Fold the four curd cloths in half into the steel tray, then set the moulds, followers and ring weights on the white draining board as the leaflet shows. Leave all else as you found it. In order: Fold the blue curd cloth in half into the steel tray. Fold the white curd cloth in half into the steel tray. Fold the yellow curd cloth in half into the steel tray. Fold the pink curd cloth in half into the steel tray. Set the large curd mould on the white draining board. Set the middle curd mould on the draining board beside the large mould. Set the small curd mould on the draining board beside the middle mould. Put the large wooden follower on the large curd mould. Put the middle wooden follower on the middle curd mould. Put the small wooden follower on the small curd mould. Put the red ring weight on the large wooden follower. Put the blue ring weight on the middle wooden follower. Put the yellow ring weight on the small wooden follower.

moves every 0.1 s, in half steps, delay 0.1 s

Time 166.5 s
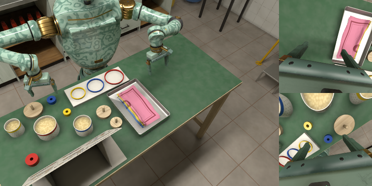C554 R386743415505600495401504484110e319693449 L540736459516597482420502440110e565706526

R426500487504510505500 L530498548
R430500488504508505500 L529498544503500503500
R445502490503506503500 L522500535503500503500
R461500494501506504500e488500518 L515500525
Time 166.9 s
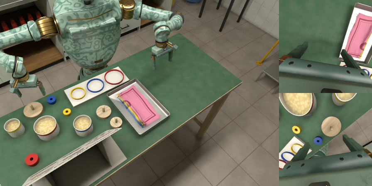C554 R371743413503600498401503490110e314702457 L546736468514598484420501440110e567706538

R467500495501506504500e490482517 L512500520502498501500e499496513
R467500495e490472517 L514498521e498500509
R468502496501504502500e493470519 L514500521501500502500e503502524
R468500496501504502500e493464519 L514500521501500502500e501498520
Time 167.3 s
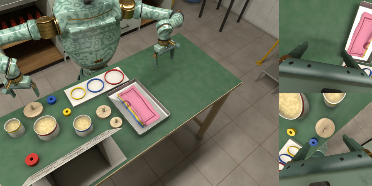C554 R364743412502600499400501493110e312700462 L549736473513598485420501440110e568706543

R466498497501504504500e495462518 L515500523e501496527
R465498495e495462518 L515500523502500501500
R470500496502502501500e496464516 L512498522
R483500498e498476509 L508500514
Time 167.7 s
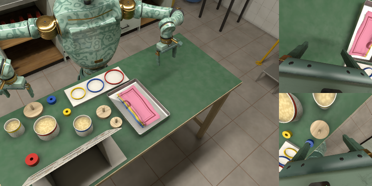C554 R357743411500600499400500495110e310692466 L552736477512598486420501440110e568705548

R494500500500502500500 L503500503501500502500
hold
hold
B499499502
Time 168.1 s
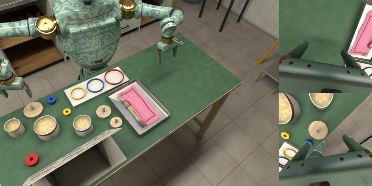C554 R356743410500600500400500496110e310689467 L553736478511599487420500440110e568705550

B497495509
B494488521
B490481534
B486474547
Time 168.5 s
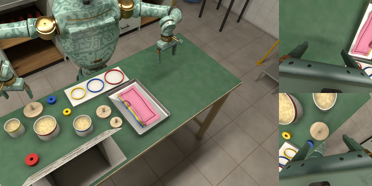C554 R358743408500600500400500492110e310689464 L552736483511599487423500437110e566705554

B482467558
B480462566
B479459571
L498498501 B478457575
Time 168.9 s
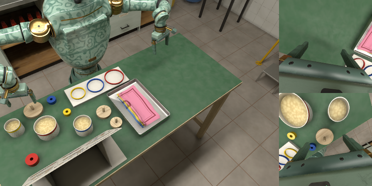C554 R366743398500600500403500475110e309689446 L544736505513599489435500424110e547705576

B478456575
B479457574
B480460569
B482466560
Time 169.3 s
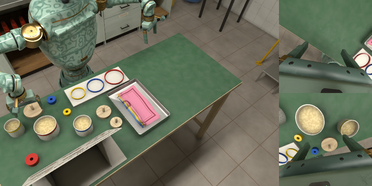C554 R379743386500600500412500453110e314689416 L526735533516598492455500411110e509705605

B485471551
B488477540
B492485527
B495492514
